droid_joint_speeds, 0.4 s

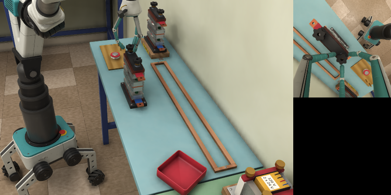R joints 26 133 -17 124 -52 74 106, 334 -367 218, 0 0 -100, 2 100 0, 46, tips 0 -29 199, 25 14 199, -26 15 199. Torso joints 249. Camera -305 -1292 828, 49 62 -61, 80 -60 4

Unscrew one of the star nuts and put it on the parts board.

[0.01, 0.01, -0.01, 0.01, 0.00, -0.01, 1.67, 0.81, 0.000, 0.020, 0.000, -0.014, -0.007, 0.000, 0.017, -0.009, 0.000, 0.001]
